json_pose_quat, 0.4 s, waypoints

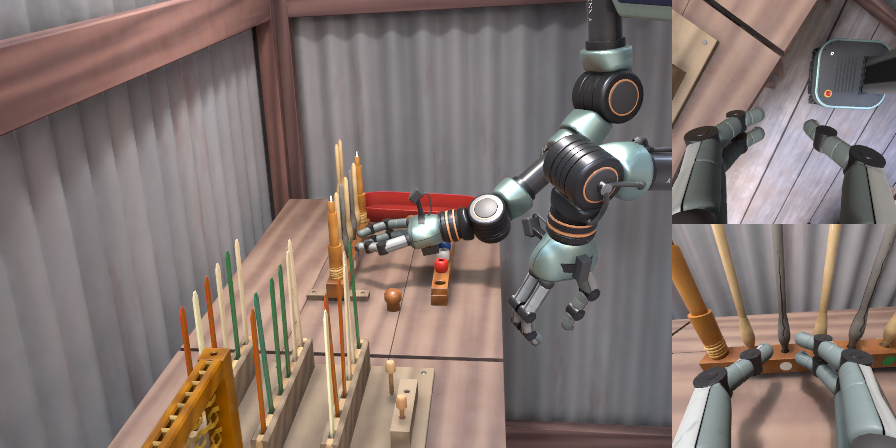R 496 -322 71, 83 -52 -21, -53 -85 0, 22, tips 0 -20 145, 12 20 147, -12 19 147. L 429 161 107, 0 -22 -98, -100 0 0, 41, tips 0 30 146, 12 -28 147, -12 -28 146. Base. Camera 993 929 613, -31 -88 -35, -93 36 -7
{"right": {"position": [0.496, -0.322, 0.071], "rotation": [0.172, 0.746, -0.215, 0.606], "gripper": 0.022, "thumb": [0.000, -0.020, 0.145], "index": [0.012, 0.020, 0.147], "middle": [-0.012, 0.019, 0.147]}, "left": {"position": [0.429, 0.161, 0.107], "rotation": [0.078, 0.702, -0.704, 0.080], "gripper": 0.041, "thumb": [0.000, 0.030, 0.146], "index": [0.012, -0.028, 0.147], "middle": [-0.012, -0.028, 0.146]}, "base": [0.000, 0.000, 0.000]}

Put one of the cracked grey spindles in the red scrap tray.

{"right": {"position": [0.524, -0.339, 0.068], "rotation": [0.172, 0.749, -0.215, 0.603], "thumb": [0.000, -0.020, 0.146], "middle": [-0.012, 0.020, 0.147]}, "left": {"index": [0.012, -0.029, 0.147], "middle": [-0.012, -0.029, 0.146]}}
